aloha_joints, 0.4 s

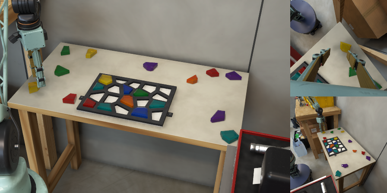R joints -20 39 113 -2 28 70, 692 231 928, 0 -2 -100, 75 66 -2, 77. Torso joints 161. Camera -609 -572 1935, 77 20 -60, 27 -96 2
[-0.344, 0.688, 1.974, -0.039, 0.490, 1.224, 0.44, 0.161]

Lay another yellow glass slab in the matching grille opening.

[-0.388, 0.730, 1.935, 0.005, 0.482, 1.133, 0.44, 0.161]
